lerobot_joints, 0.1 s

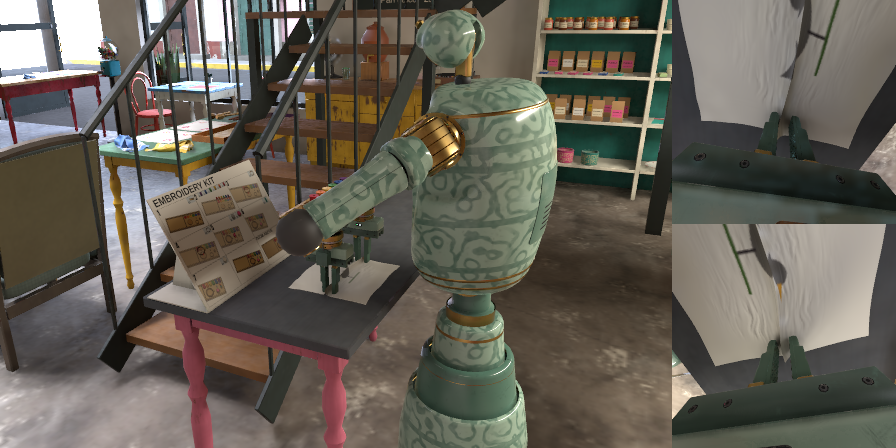R joints 62 19 -92 110 91 -108 36, 321 -27 853, 0 0 -100, 100 1 0, 16. L joints 58 48 -88 125 86 -101 21, 316 183 853, 0 1 -100, -100 -2 0, 16. Torso joints 370. Base. Camera -313 1370 1520, 43 -83 -35, -89 -45 -2
{"right_j1.pos": 62.4, "right_j2.pos": 18.8, "right_j3.pos": -92.3, "right_j4.pos": 110.1, "right_j5.pos": 90.8, "right_j6.pos": -108.2, "right_j7.pos": 36.2, "right_grip.pos": 15, "left_j1.pos": 57.9, "left_j2.pos": 48.3, "left_j3.pos": -88.0, "left_j4.pos": 125.3, "left_j5.pos": 85.5, "left_j6.pos": -101.0, "left_j7.pos": 20.9, "left_grip.pos": 14, "t1.pos": 370.2, "forward.pos": 0.0, "left.pos": 0.0, "turn_left.pos": 0.0}

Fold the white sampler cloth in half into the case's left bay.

{"right_j1.pos": 62.1, "right_j2.pos": 18.7, "right_j3.pos": -92.4, "right_j4.pos": 109.7, "right_j5.pos": 90.3, "right_j6.pos": -107.9, "right_j7.pos": 35.9, "right_grip.pos": 7, "left_j1.pos": 57.7, "left_j2.pos": 48.2, "left_j3.pos": -88.1, "left_j4.pos": 125.1, "left_j5.pos": 85.2, "left_j6.pos": -100.8, "left_j7.pos": 20.7, "left_grip.pos": 0, "t1.pos": 369.8, "forward.pos": 0.0, "left.pos": 0.1, "turn_left.pos": 0.0}
